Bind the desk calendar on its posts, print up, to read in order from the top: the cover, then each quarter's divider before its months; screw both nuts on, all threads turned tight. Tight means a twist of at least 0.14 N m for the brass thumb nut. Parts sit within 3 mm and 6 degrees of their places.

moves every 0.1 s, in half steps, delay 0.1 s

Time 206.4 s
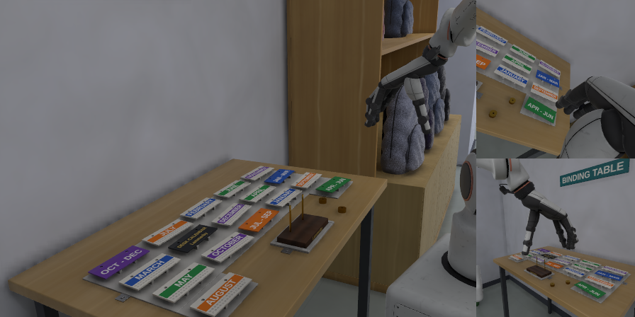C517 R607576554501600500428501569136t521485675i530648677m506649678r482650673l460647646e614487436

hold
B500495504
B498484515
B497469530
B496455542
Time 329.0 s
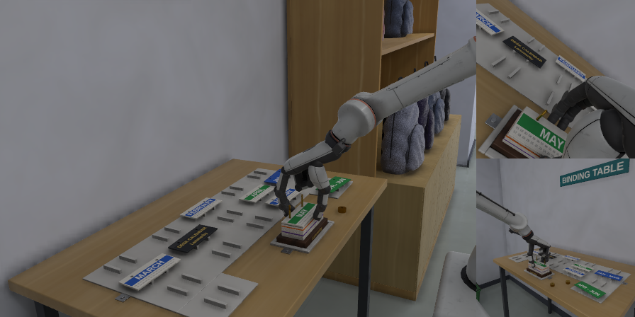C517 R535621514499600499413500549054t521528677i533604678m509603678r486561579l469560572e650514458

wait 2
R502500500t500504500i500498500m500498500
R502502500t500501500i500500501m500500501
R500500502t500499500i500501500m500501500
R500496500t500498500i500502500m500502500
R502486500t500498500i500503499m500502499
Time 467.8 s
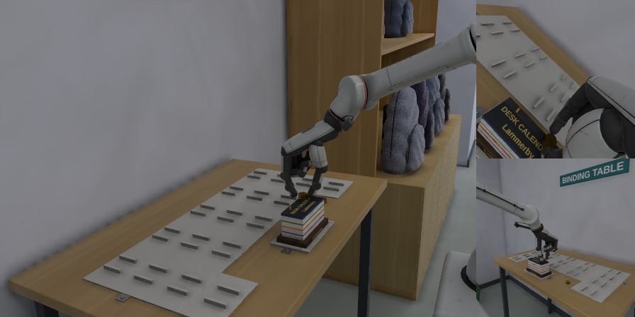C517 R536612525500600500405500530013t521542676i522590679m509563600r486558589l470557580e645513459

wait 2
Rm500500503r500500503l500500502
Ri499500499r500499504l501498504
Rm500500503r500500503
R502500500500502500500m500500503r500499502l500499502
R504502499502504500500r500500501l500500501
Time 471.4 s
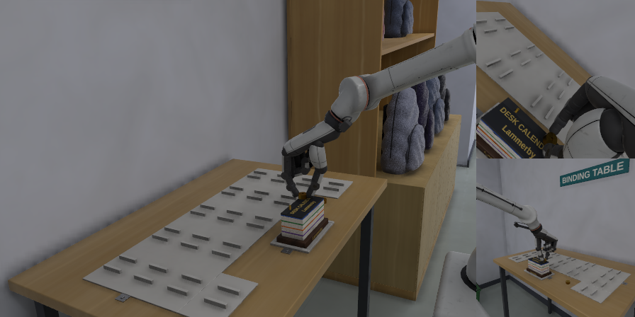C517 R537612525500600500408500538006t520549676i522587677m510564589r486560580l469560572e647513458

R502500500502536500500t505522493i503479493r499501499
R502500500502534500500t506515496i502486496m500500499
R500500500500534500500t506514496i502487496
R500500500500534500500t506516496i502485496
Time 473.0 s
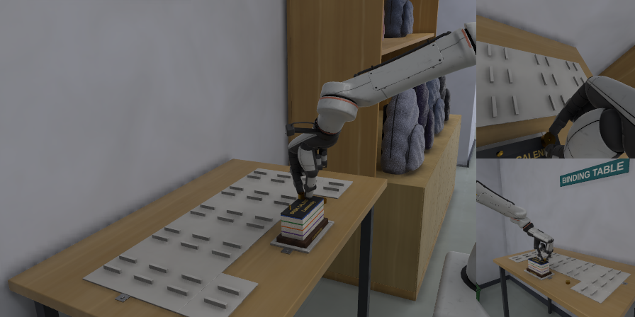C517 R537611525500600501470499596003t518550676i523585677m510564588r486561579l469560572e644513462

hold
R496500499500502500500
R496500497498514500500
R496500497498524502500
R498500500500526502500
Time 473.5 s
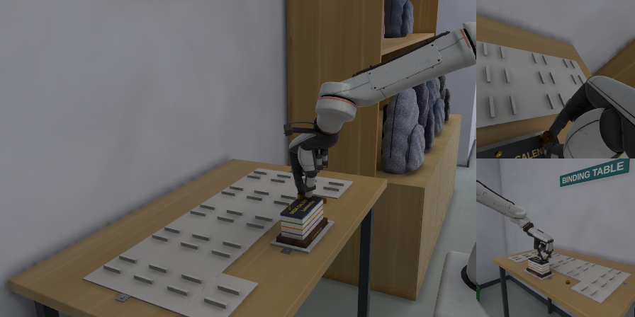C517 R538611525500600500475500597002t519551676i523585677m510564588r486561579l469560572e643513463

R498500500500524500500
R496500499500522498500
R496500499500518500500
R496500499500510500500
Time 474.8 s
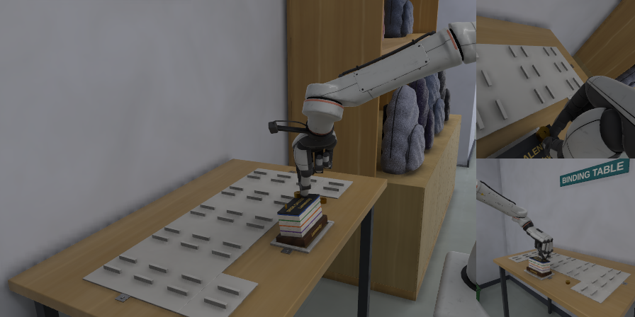C517 R538611525500600501498499600000t525557675i523580676m510564588r486561579l469560572e638513464

hold
R500500500500500500500
Rt501516494i503483494
hold
Rt498515494
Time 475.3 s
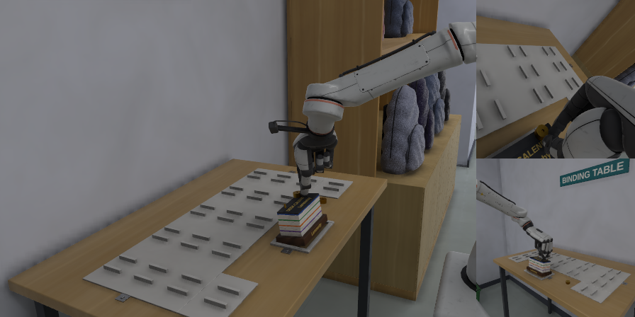C517 R538611525500600501499499600000t526560674i524576676m510564588r486561579l469560572e638513464

Rt498514494m500500501
Rt498507497i502493497m499499503r500499502l500499502
Rt497490501i499508501m499500506r501498506l501497507
Rt497475503i498521503m500497510r501498508l500498507
Rt497473503i498523503m500498513r500497511l501497509
Rt499479502i498519502m500499510
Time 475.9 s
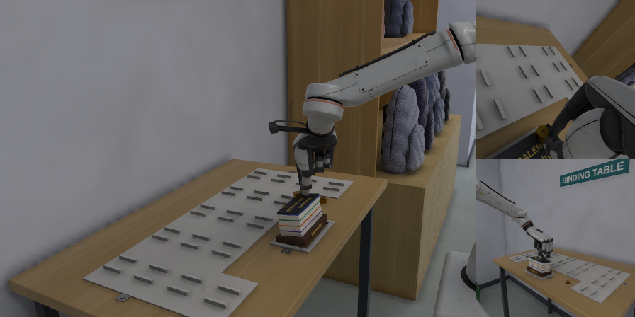C517 R538611525500600501499499600001t522552675i523584677m509563594r486559585l469557578e638513464

Rt500492500i499507500m500501507r500498505l501498504
Rt500499500i500501500r500500502l501500502
Rt500502500i500498500m500500501
R500500500
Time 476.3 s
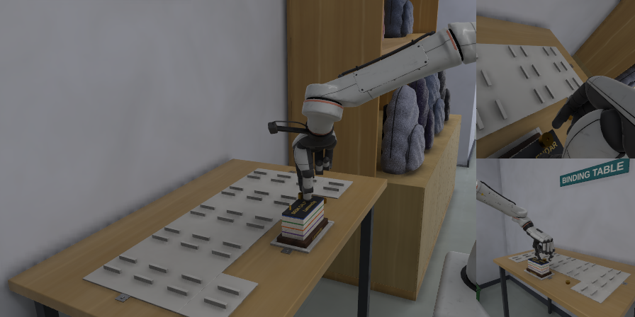C517 R538611525500600501499499600027t521533676i522601679m509562605r486557593l470556584e637513464

R496502499500498502500
hold
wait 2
Rt500501500
R500498500500496500500t500503500i500496500
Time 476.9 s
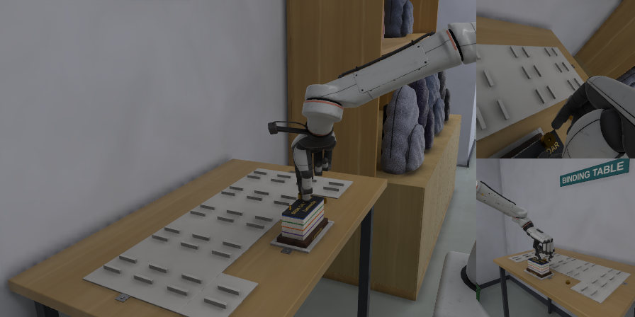C517 R537611525500600501498499600026t521534676i522600679m509562605r486557594l470556584e637513464

R500498500500486500500t500504500
R502500500500480500500t500501500i500497499
R502500500500476500500t500508499i500491498m500500498r500500498l500500498
R502498500500476500500t500499500i500499500m499500500r499500500l501500500
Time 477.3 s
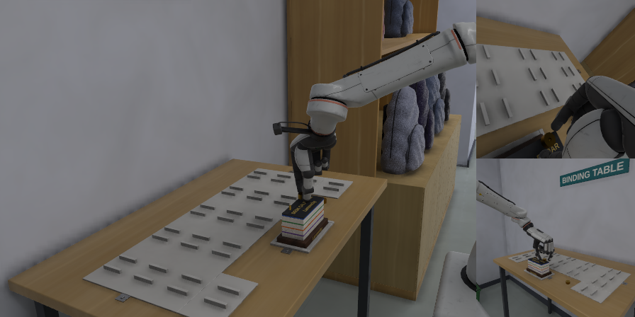C517 R537611525500600501487499599020t522537676i522596678m509562605r486557594l470556584e640513464

R502498500500476500500t500505499i500494499m500500499r500500499l500500499
R502498500500476500500t499498501i499504501m500500502r500500501l500500501
R502498500500476502500m500500501r500500501
R502498500500476502500t500498501
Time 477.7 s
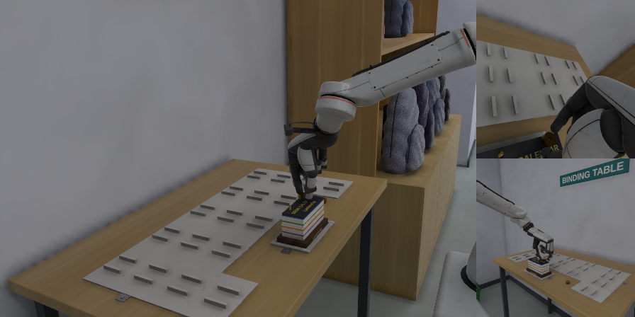C517 R537611525501600500468500595016t521540676i522594678m509562605r486557593l470556584e644513462

R500500500500474502500i500501500
R500498502500476500500
R502498500500476500500
R500500500500476502500
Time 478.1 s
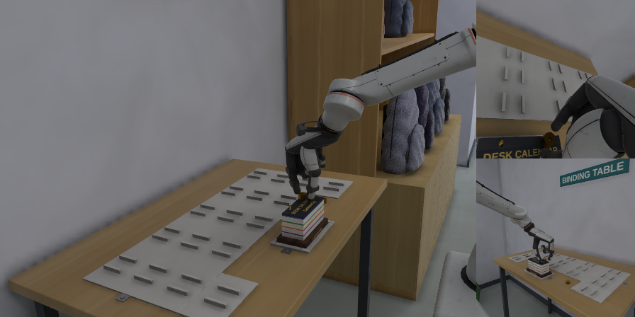C517 R537611525501600500451500587019t521539677i522596678m509562605r486557594l469556584e647513461

R500498500500476502500
R500498500500476500500
R502500500500476500500
R502500500500476502500
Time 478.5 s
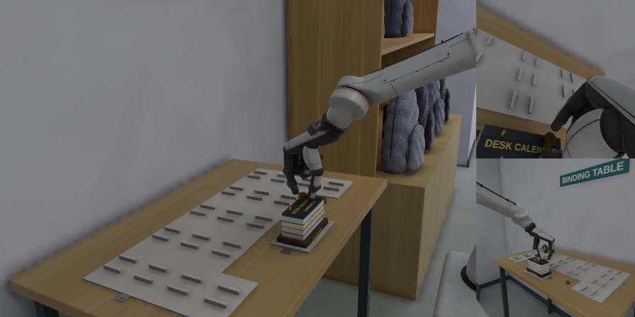C517 R537611525501600500435500576019t522539677i522596678m509562605r486557594l469556584e649513459

R500498500500476502500
R500498500500476502500
R500500500500476500500
R502500500500476500500
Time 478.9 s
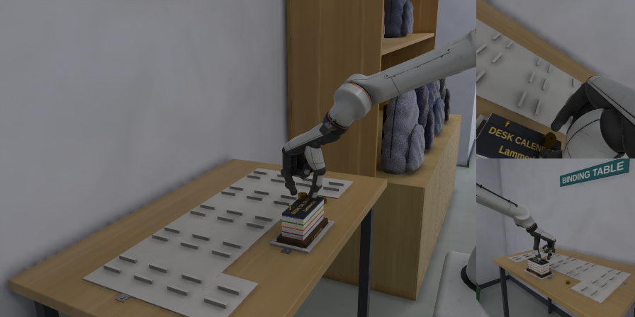C517 R537611525500600500422500563019t522539677i522596678m509562605r486557594l469556584e650514458

R502498500498476502500
R502498500498476502500
R500498502500476500500
R500500500500476500500
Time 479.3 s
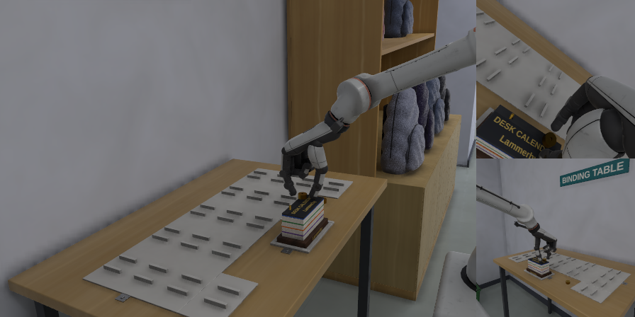C517 R537611525500600500412500548019t522539677i522596678m509562605r486557594l469556584e649514457

R502500500500476500500
R500498500500480502500
R500498500500488502500
hold
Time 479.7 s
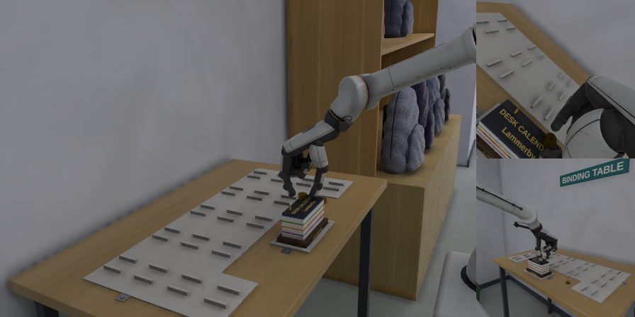C517 R537611525500600500406500533019t522539677i522596678m509562605r486557594l469556584e647513458

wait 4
R502500500
hold
hold
R502502500500498500500
R500504500500496500500
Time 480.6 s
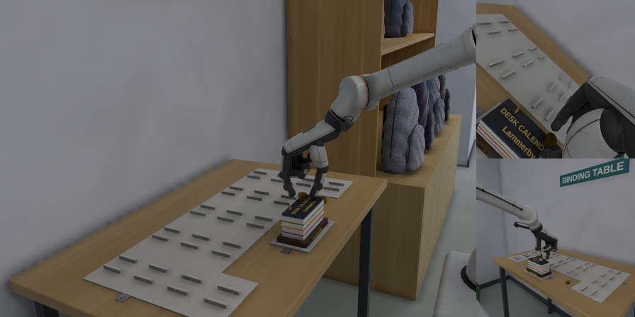C517 R537611525500600500405500532019t522539677i522596678m509562605r486557594l469556584e646513458

hold
Rt499500500
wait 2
Rt500506500i500496500
R502502498
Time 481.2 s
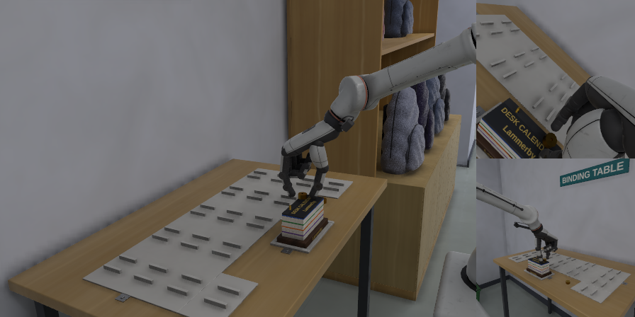C517 R537612525500600500405500531019t522539677i522596678m509562605r486557594l469556584e646513458

Ri500496500
R500502500t500506500i500495500
Rt500505500i500495500
Rt499506500i500495500
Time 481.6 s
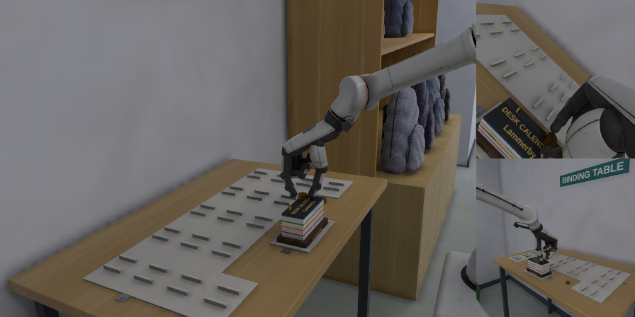C517 R537612525500600500405500531011t522544677i522591679m509562605r486557594l469556584e646513458

Rt499506499i500495500
Ri501496499
Rt501513496i502487496m500500497r500501497l501500498
Rt502522492i503479492m500499495r500500496l501501496
Rt502525491i503477491r500500496
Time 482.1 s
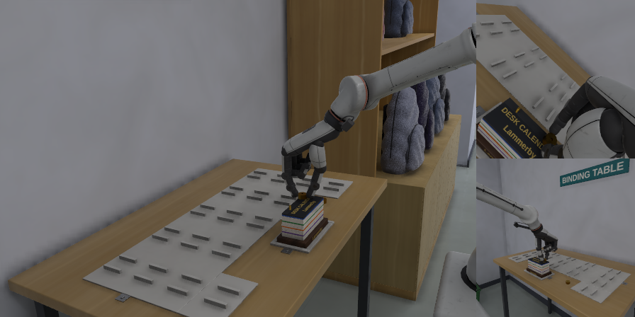C517 R537612525500600500405500531006t521547677i522587679m509562605r486557593l470556584e646513458

R500500498i504476491m500500495r500500496l501501496
R502500500500500500500m500500495r500500496l501501497
R502500500r500501496l501501497
Rm500500496r500501496l500501497
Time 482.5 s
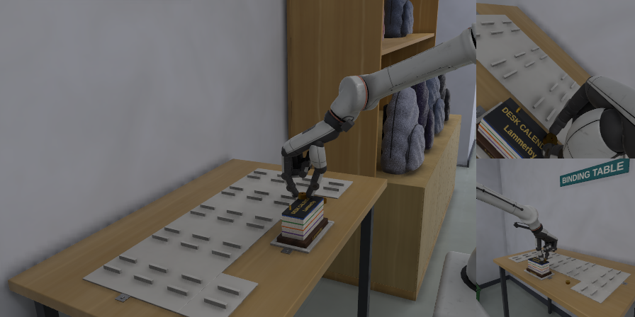C517 R537612525500600500405500530004t521548676i522586678m509562598r486557588l470557579e646513458

R500500500500500500500m500500496r500501496l500501497
hold
Rm500500496r500501496l500501497
hold
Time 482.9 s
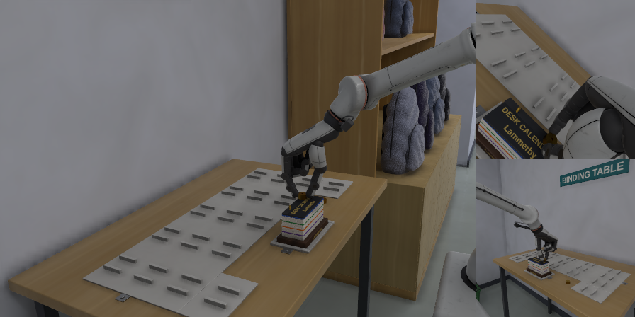C517 R537612525501600500405501530004t521548676i523586678m509562594r486558583l470558575e646513459

Rm500501497r499501497l500501497
Rm500502498r499502498
hold
hold
R502500500500508500500
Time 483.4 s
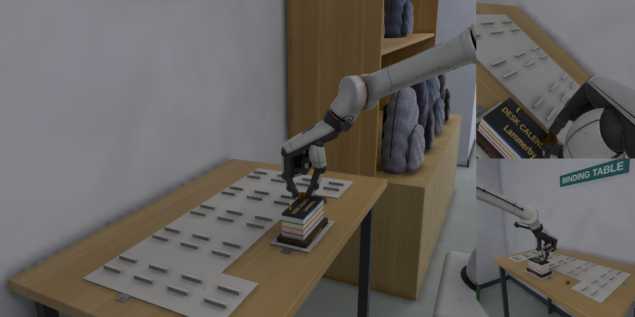C517 R537612525501600500405501530005t521548676i523586678m509563590r486560579l469560572e646513459

R502500498500522500500
R502500498500530500500
R502500500500534500500
R502500500500534500500
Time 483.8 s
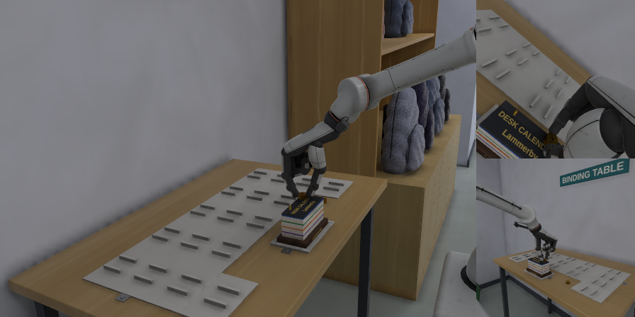C517 R537612524501600499410501543005t518549676i523586678m509564589r486560579l469560572e648513458

R502500500502534498500t508524492r500501500
R502500500502532498500
R504500501500532500500
R504500501500532500500
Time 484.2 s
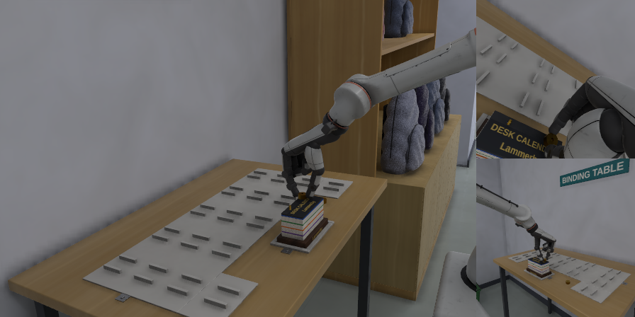C517 R536612524500600500423500564005t516548676i523586678m509564589r486561579l469560572e650514458

R502500500500530500500t511524492
R500500498500528500500
R500500498500528500500
R500500500500528498500
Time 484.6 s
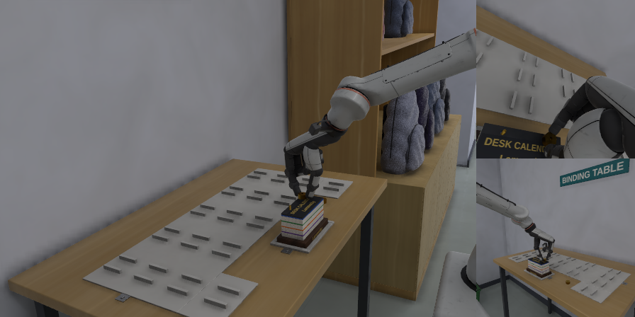C517 R537612525499600499439500579004t517549676i523586678m509564589r486561579l469560572e650513459

R500500498500526498500
R500500498500524500500
R500500498500524500500t512524492
R500500498498520500500
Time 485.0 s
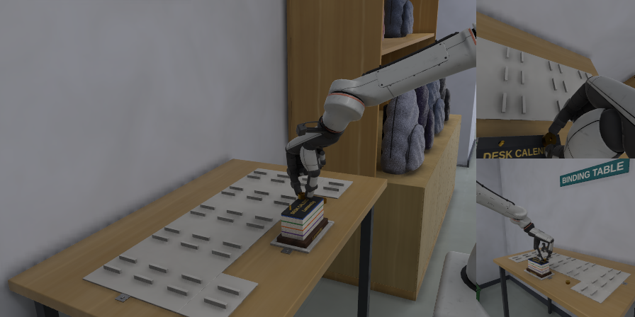C517 R537612525499600500455500589004t516549676i523585678m509564589r486561579l469560572e647513461

hold
Rt514524492i502477492
hold
hold
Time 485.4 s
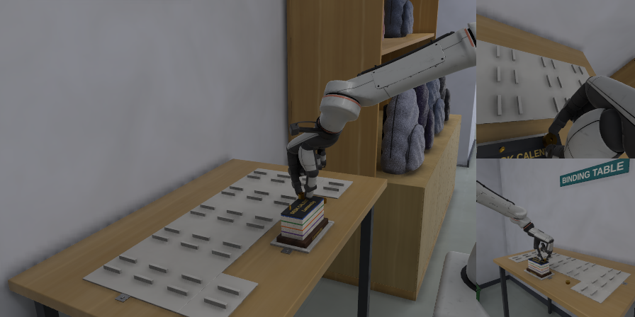C517 R537612525499600500463500593004t516549676i523585678m509564589r486561579l469560572e646513461

R502502500t508512497i502488497
Rt499500500i501500500
Rt500499500i501501500
R502498498t500499500i500501500
R502492500t501498500i500502500
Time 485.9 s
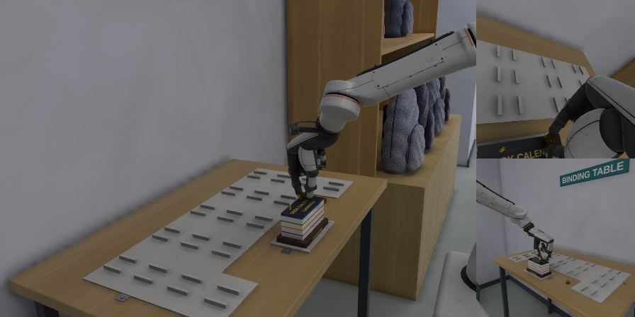C517 R537612525499600499463500593006t515548676i523587678m509564589r486561579l469560572e646513461

R502484502t501497500
R504470509t502490500i499508499m500498504r500498505l501498505
R511462518t504490500i499509499m500496506l500498504
R523470537500490500500t504492501i498507500m499500508r500498510l501497508
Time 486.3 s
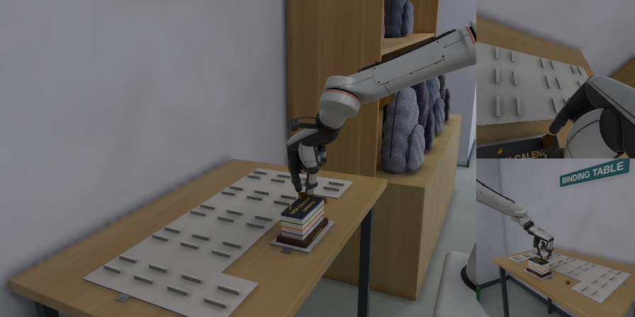C517 R537608525499600499463500593011t516544676i523590678m509563590r486560580l469559573e647513461

R532482555500478500500t503496500m499500509r500498507l500499505
R536492566500470500500t502499500m500500505r500500505l500500505
R536496566502468500500i500499500m500500503r500500503l500500502
R535498562502468500500m500500503r500500503l501500502
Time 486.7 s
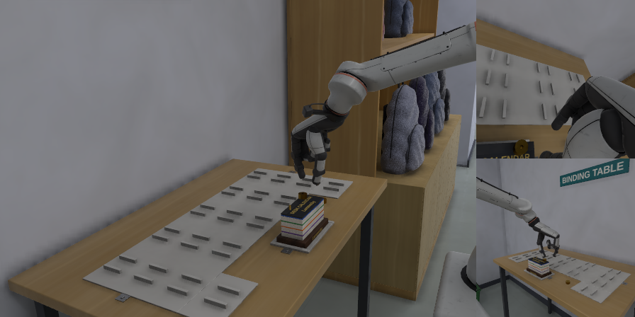C517 R543604536500600499450501587022t520536676i521598678m509561600r486558590l469557581e649513458

R534500557502470500500l501500502
R530502555502470500500m500500503r500499502l501500502
R531508553502470500500m500501503l500499502
R529514552502472500500
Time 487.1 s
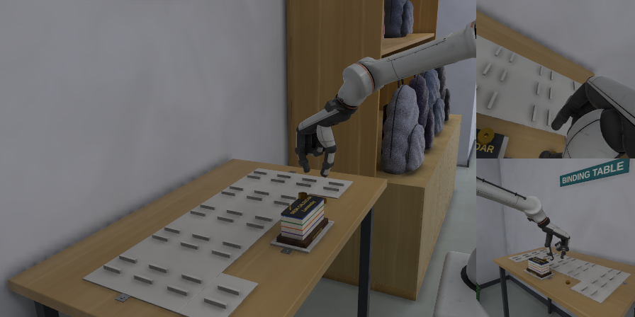C517 R549604549501600499431501573022t521536676i521598678m509561603r486557593l470557583e645513457

R525526548502470502500l500499501
R525542541502468502500
R520554534502468500500
R514560525502468500500
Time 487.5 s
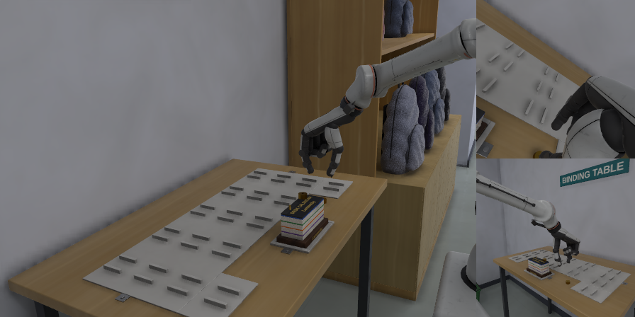C517 R555610560500600499417501555022t521536676i521598678m509562605r486557594l469555585e639513464

R509556516502472500500
R507548507502476500500
R504534503502482500500
R502522500500490500500
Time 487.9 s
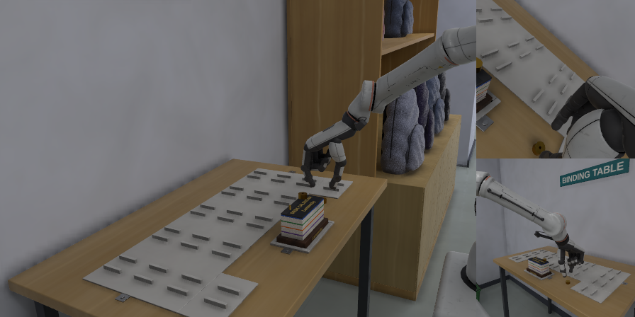C517 R557622564500600500407500536022t521536676i521598678m509562605r486557594l469555585e634514474

R502510500500496500500
hold
hold
hold
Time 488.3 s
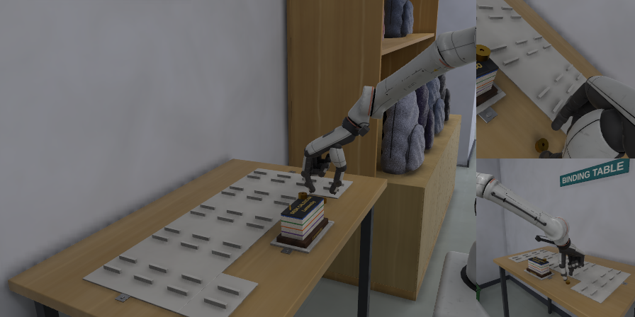C517 R557625564500600500405500531022t521536676i521598678m509562605r486557594l469555585e632514477

hold
hold
R498498498
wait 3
R502508500
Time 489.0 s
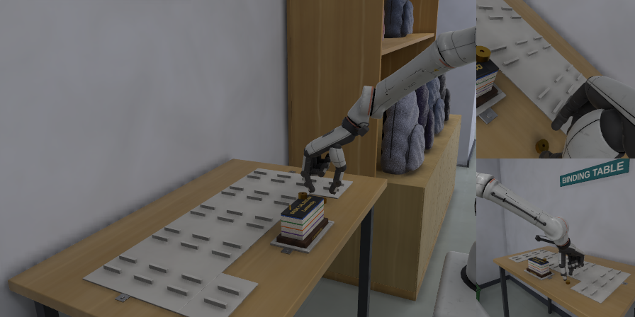C517 R557625564500600500405500531022t521536676i521598678m509562605r486557594l469555585e632514477

R504518501500498500500
R502528498
R502530498
R500524498
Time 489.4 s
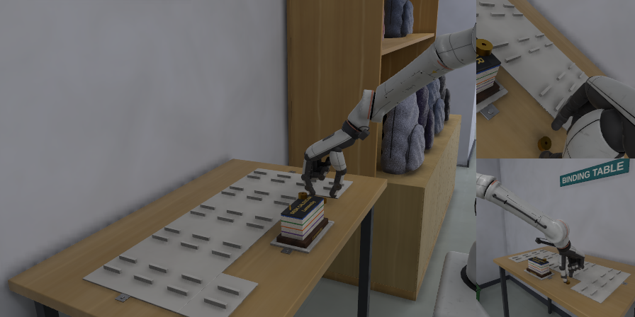C517 R557629564501600500405501530022t521536676i521598678m509562605r486557594l469555585e632514478

R500514500
R500506500500498502500
R502502498
R502502498500500500500
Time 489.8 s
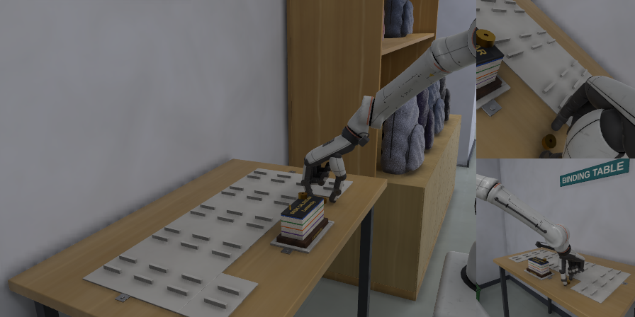C517 R557632564500600500405500530022t521536676i522597678m509562605r486557594l469555585e631515480

hold
Rt501501501i500497500
Rt501503501i500495500
R500500498t500504500
